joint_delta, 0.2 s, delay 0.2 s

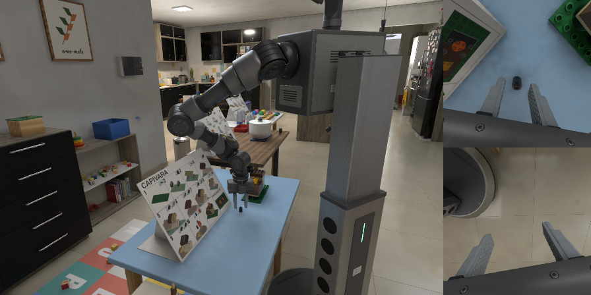R joints 65 66 -121 130 -50 -39 -89, 241 -380 142, 0 0 -100, 78 -63 0, 74. L joints 47 46 -121 116 -37 -51 -57, 202 292 32, 0 0 -100, -34 -94 0, 35. Torso joints 889. Base. Camera -670 797 619, 86 -41 -30, -44 -90 -3

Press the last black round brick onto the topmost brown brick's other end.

R501500500502498500502500 L487495501476527508473500 T499 B500500500
